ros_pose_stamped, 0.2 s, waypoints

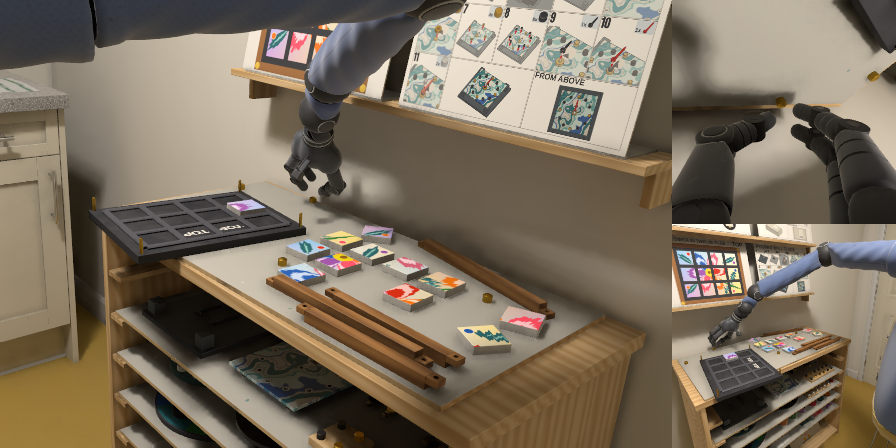R 1007 -60 57, 57 38 -73, -14 92 37, 20, tips 0 -22 177, 15 21 178, -15 21 178. Base. Camera -245 -902 493, 80 50 -33, 55 -83 7
pose: {position: {x: 1.0070, y: -0.0602, z: 0.0565}, orientation: {x: -0.011, y: 0.930, z: 0.201, w: 0.308}}
gripper: {position: 0.0200}
thumb: {thumb_x: 0.0000, thumb_y: -0.0220, thumb_z: 0.1766}
index: {index_x: 0.0152, index_y: 0.0205, index_z: 0.1783}
middle: {middle_x: -0.0152, middle_y: 0.0206, middle_z: 0.1781}
base: {forward: 0.0000, left: 0.0000, turn_left: 0.000}

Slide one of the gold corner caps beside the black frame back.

pose: {position: {x: 1.0174, y: -0.0541, z: 0.0461}, orientation: {x: -0.011, y: 0.930, z: 0.201, w: 0.307}}
index: {index_x: 0.0152, index_y: 0.0203, index_z: 0.1782}
middle: {middle_x: -0.0152, middle_y: 0.0204, middle_z: 0.1780}
base: {forward: -0.0001, left: 0.0000, turn_left: 0.000}
